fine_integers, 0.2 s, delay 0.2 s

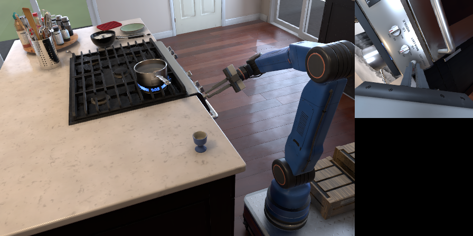R 522 -436 872, 93 0 -37, -30 57 -76, 12. Camera 954 718 1603, -18 -80 -57, -95 29 -10
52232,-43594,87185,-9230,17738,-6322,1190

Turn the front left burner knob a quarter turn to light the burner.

52261,-43395,87107,-14613,14905,-9857,0
